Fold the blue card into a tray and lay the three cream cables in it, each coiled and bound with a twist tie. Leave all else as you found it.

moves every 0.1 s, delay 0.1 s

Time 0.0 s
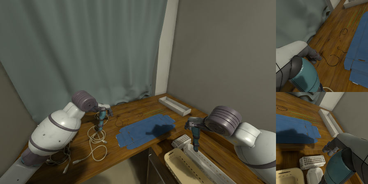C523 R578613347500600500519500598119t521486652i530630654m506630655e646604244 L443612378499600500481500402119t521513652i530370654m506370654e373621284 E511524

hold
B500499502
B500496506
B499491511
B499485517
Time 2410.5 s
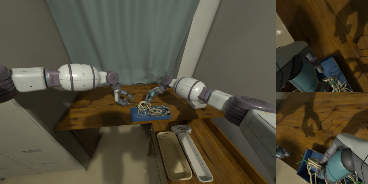C535 R518633397448552433464558573000t522546654i527564655m509556579e613573317 L483624391581559507558419512016t521468653i523417655m509446593e375537314 E500536

L497499500528520503500e482499485
L497500502527520503500
L497502503526521505500
L496504505525522506500e491504492
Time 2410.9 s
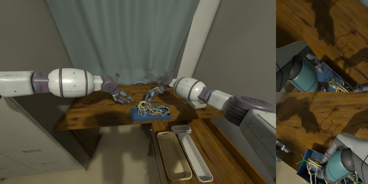C535 R518633397448552433464558573000t522546654i527564655m509556579e613573317 L482623391580559507557427462016t521468653i523417655m509446593e368537308 E500536

L497504508523522508500
L496506511521522510500
L496508512519522512500
L495509513518522513500e504497504
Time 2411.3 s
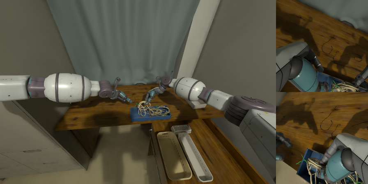C535 R518633398448552433464558573000t522546654i527564655m509556579e613573317 L480625394574567502542456420016t521468653i523417655m509446593e365538306 E500536

L495508514518523514500e506494505
L496508514518523514500e507494506
L496507514518523514500e508495506
L497508510514518512500e506497505
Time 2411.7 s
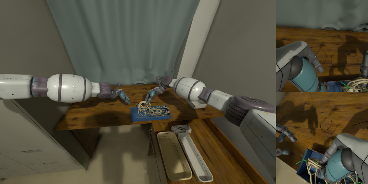C535 R518633397448552433464558573000t522546654i527564655m509556579e613573317 L478629399559581499517486402016t521468653i523417655m509446593e368536308 E500536

L497503506508509506500e503499502
hold
hold
hold
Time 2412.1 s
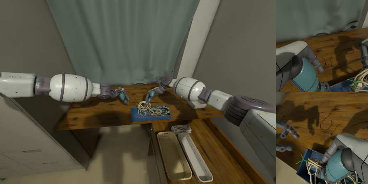C535 R518633397448552433464558573000t522546654i527564655m509556579e613573317 L476632402550587500501500400016t521468653i523417655m509446593e369535309 E500536

L500501500500500500500
hold
hold
hold
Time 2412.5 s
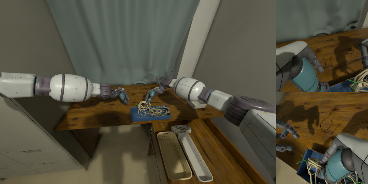C535 R518633398448552433464558573000t522546654i527564655m509556579e613573317 L476632402550587500501500400016t521468653i523417655m509446593e369535310 E500536

R499500497502503497500 L498501500
R497501495504507493500 L496502500
R497501494505508491500 L494503499
R496501494505508491500 L494503499
